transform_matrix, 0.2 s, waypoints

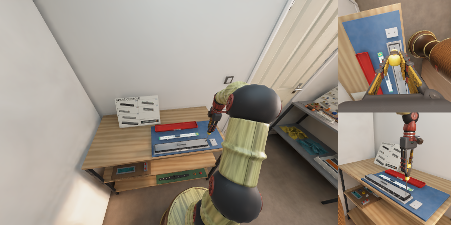R 455 -350 228, -1 0 -100, -93 38 1, 30. Camera 54 155 901, 69 -28 -67, -38 -93 0
matrix: -0.378 -0.926 -0.009 0.455 -0.926 0.378 0.003 -0.350 0.001 0.010 -1.000 0.228; gripper: 0.030

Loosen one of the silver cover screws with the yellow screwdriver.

matrix: -0.763 -0.647 -0.008 0.457 -0.647 0.763 0.008 -0.350 0.001 0.011 -1.000 0.229; gripper: 0.000
